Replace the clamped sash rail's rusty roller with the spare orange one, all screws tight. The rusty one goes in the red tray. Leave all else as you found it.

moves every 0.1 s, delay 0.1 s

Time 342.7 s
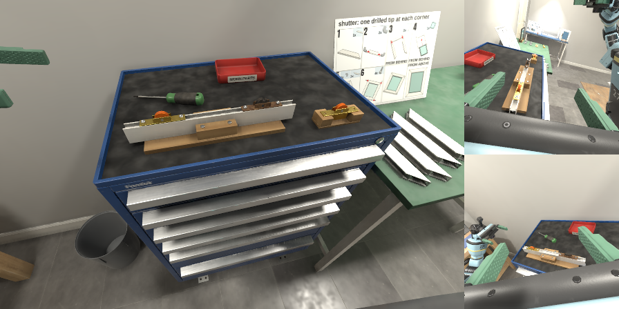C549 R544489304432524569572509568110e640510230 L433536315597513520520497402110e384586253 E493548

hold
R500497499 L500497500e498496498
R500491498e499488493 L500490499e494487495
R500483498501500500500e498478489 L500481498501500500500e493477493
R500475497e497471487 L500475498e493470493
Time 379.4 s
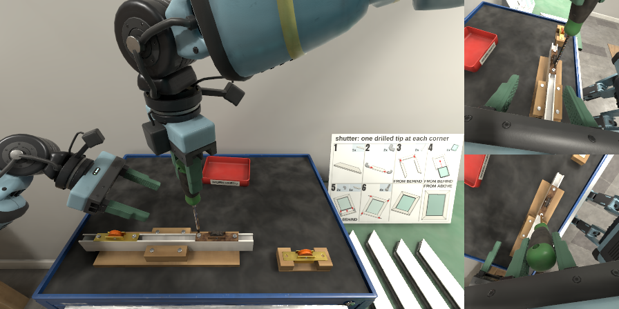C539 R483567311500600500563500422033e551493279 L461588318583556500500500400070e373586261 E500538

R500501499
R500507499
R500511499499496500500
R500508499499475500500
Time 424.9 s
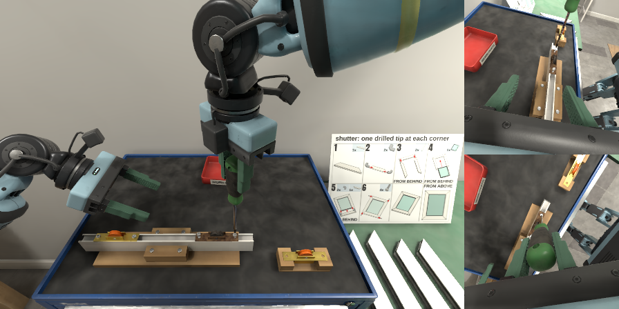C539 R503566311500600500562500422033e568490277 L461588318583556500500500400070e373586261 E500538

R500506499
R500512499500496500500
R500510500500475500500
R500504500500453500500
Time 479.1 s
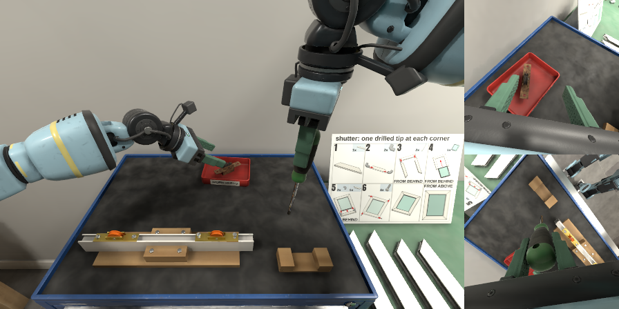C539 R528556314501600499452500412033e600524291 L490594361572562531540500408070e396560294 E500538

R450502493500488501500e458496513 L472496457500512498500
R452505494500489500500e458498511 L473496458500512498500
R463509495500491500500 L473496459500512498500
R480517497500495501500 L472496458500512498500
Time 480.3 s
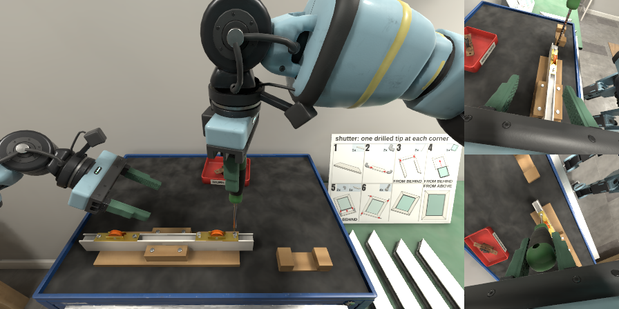C539 R503565311500600499471499404033e578526300 L461589318583556500500500400070e365561262 E500538

hold
hold
hold
R500499500
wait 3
R499503500500500499500
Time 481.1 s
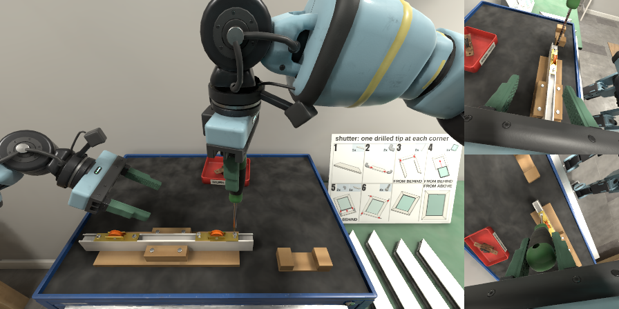C539 R503565311500600499471499404033e578526300 L461589318583556500500500400070e365561262 E500538

R499506500
R500509500
R501509500501503500500
R500506500501524500500
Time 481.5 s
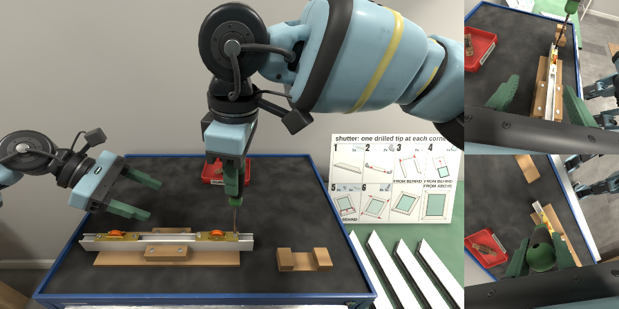C539 R503568311501600499471499404033e577527300 L461589318583556500500500400070e365561262 E500538

R500504500500547499500e501491497
R500504500500557499500e502488496
R500503500500558499500e502489496
R500503500500558499500
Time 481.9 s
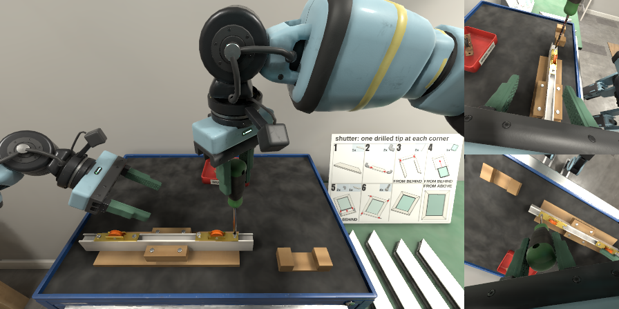C539 R503568311500600499417500444033e578524299 L461589318583556500500500400070e365561262 E500538

R500503500500559500500
R500503500501559500500e502486494
R500503500501559499500
R500503500500559499500e500485493
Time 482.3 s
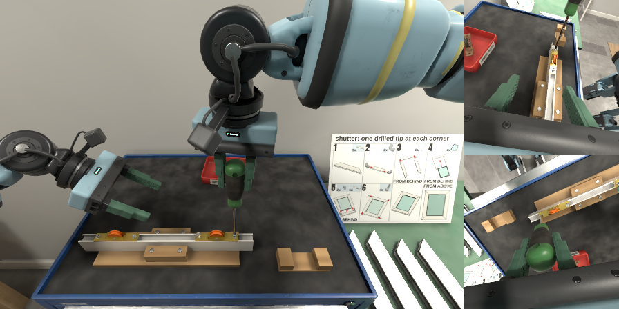C539 R503568311499600499408500539033e578517296 L461588318583556500500500400070e365561262 E500538

R500503500500559499500
R500503500501559499500
R500503500501559499500e497483491
R500503500500559499500
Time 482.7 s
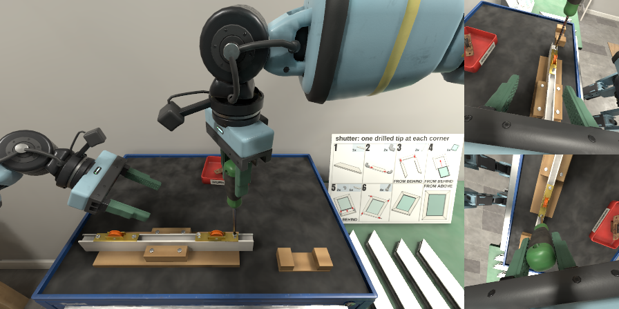C539 R503568311499600499462500593033e578512294 L461588318583556500500500400070e365561262 E500538

R500503500500558499500e495481489
R500503500500559499500
R501503500501559499500
R501503500501558499500
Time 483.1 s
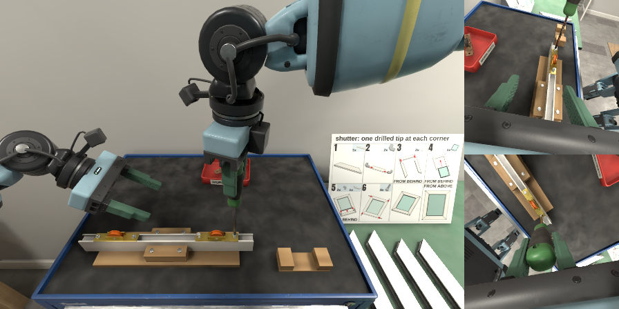C539 R503568311499600500548501588033e576504289 L461588318583556500500500400070e365561262 E500538

R501503500500559499500e490481487
R500503500500559499500
R500503500500559498500
R500503500500559498500e485482484
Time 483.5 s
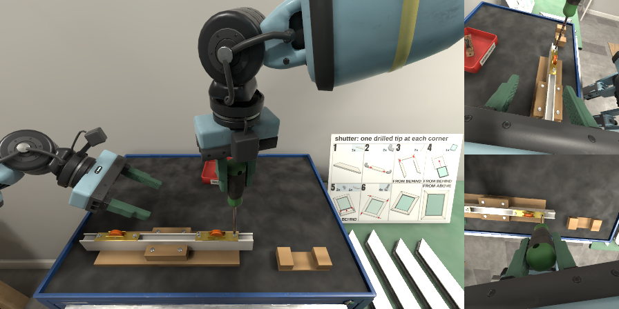C539 R503569312499600500598501519033e573497284 L461589319583556500500500400070e365561262 E500538

R501503500500559499500
R501503499500559499500
R500503499501555499500
R500499499500534499500
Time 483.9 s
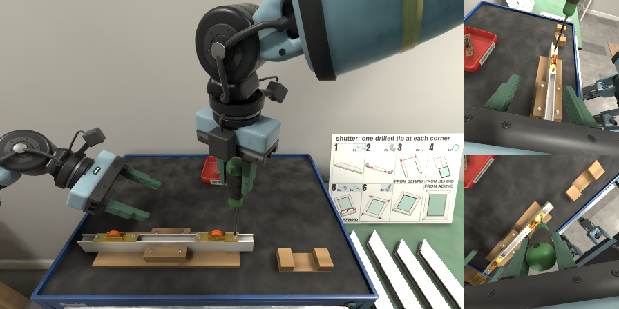C539 R503568310500600500577500436033e567488276 L461588318583556500500500400070e365561261 E500538

R500495500500508499500e500500501
R500492500500477499500e518516518
R500493501499453500500
R501499501499443501500
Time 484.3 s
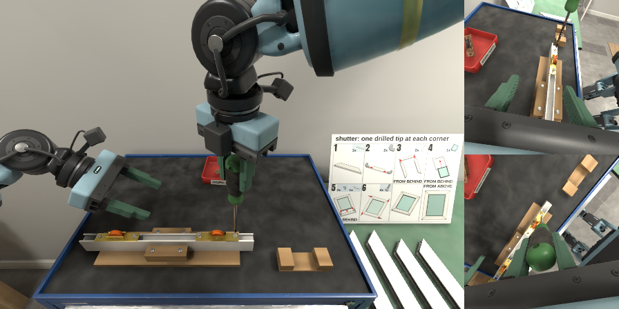C539 R503566311501600500580500440033e568489277 L461588318583556500500500400070e365561262 E500538

R499497500500441501500
R499500499500441500500
R500501500499441500500e508517514
R500501500499441501500
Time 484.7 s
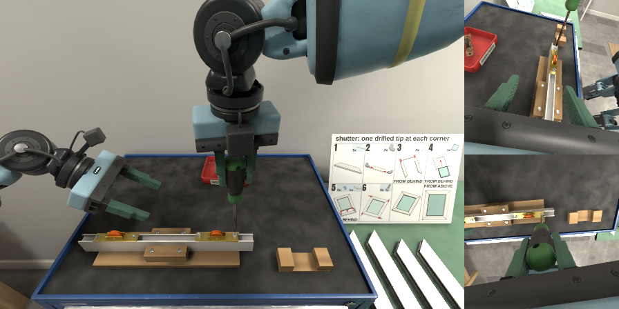C539 R503565311500600501597499525033e574498285 L461588318583556500500500400070e365561261 E500538

R500500500499441501500
R500499500500441501500e505516510
R500500500500441501500
R499500500500441500500
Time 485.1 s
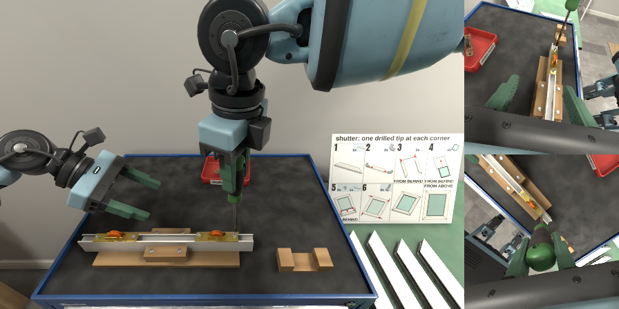C539 R503565311499600501541500591033e577506290 L461588318583556500500500400070e365561261 E500538

R500502500499441500500
R500500500499445500500e501515508
R500500500500447500500e500508504
R500500500500446501500e500506503
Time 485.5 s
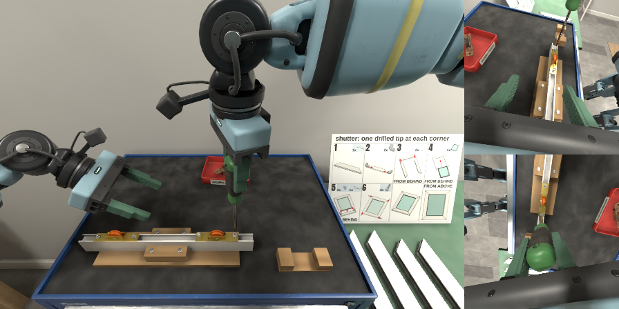C539 R503566311500600500457500590033e578514294 L461588318583556500500500400070e365561261 E500538

R500500499499443501500
R500501500499442500500
R500500501500441500500e498514506
R500500500500441500500
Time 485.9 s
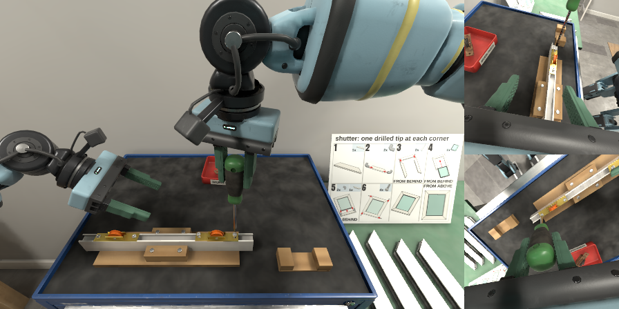C539 R503566311500600499403500526033e578519297 L461588318583556500500500400070e365561262 E500538

R500500499500441500500
R500501500499441500500e498512505
R500500500499442500500
R500499500500458500500
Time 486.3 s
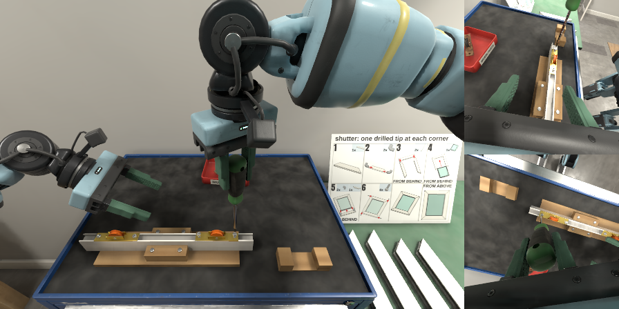C539 R503566311501600499419500441033e578525299 L461589318583556500500500400070e365561262 E500538

R500500500500482500500
R500500500
hold
hold
hold
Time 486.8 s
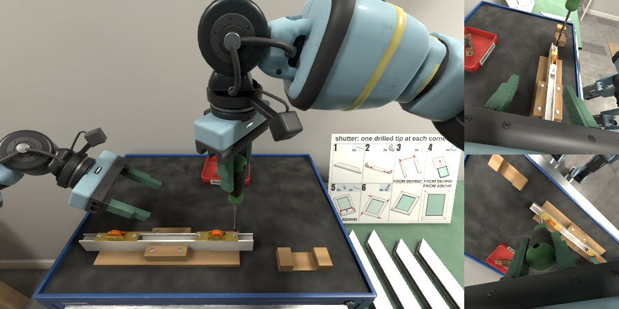C539 R503566311501600499438500422033e577527300 L461589318583556500500500400070e365561262 E500538

R499506500
R499512500500504500500
R500510500500524500500
R500504500500547500500e503491497
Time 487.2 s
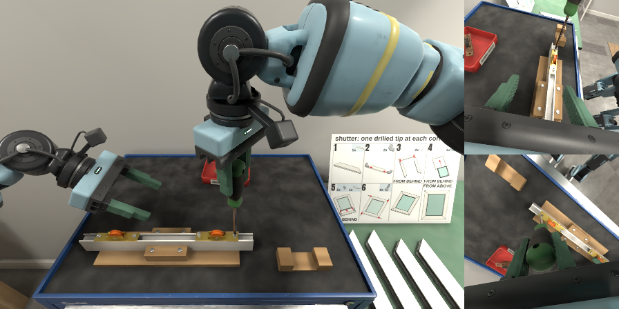C539 R503569311501600499432500426033e577528301 L461589319583556500500500400070e365561262 E500538

R500503500500558500500e503487496
R500503500500559500500
R499503500500559499500
R499503499500559499500
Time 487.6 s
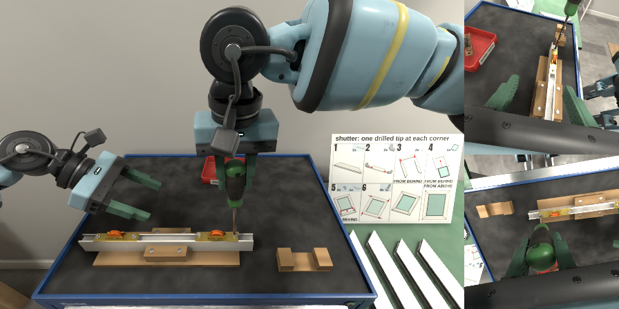C539 R503568311500600499400500502033e578523299 L461588318583556500500500400070e365561262 E500538

R499503499501560500500e502485493
R500503500501560500500
R500503500500559500500
R500503500500560500500e500485493
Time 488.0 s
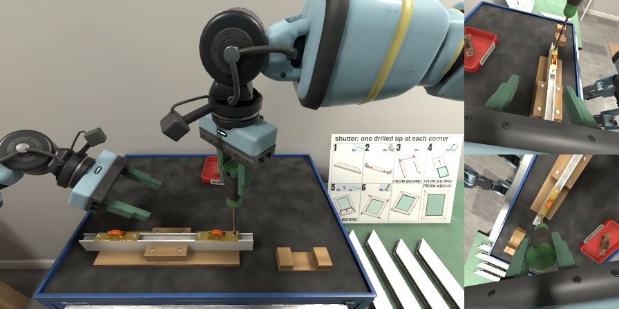C539 R503569311499600499440500580033e578517297 L461589319583556500500500400070e365561262 E500538

R499503500500560499500
R499503500500560499500
R500503500501559499500e497482490
R500504499501559500500
